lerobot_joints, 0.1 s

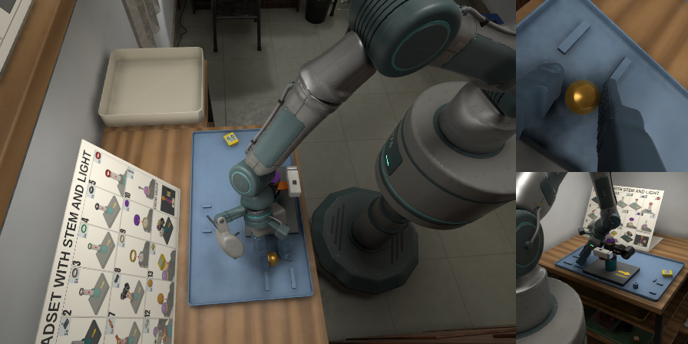R joints -29 58 97 60 42 25, 454 396 25, -28 51 -81, 76 63 14, 41. Torso joints 263. Camera 464 571 801, 8 -48 -88, -98 -22 3
{"j1.pos": -28.6, "j2.pos": 57.8, "j3.pos": 97.3, "j4.pos": 59.7, "j5.pos": 42.4, "j6.pos": 24.9, "grip.pos": 45, "t1.pos": 263.2}

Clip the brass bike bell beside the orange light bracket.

{"j1.pos": -28.6, "j2.pos": 57.9, "j3.pos": 97.1, "j4.pos": 59.6, "j5.pos": 42.5, "j6.pos": 25.0, "grip.pos": 25, "t1.pos": 263.2}
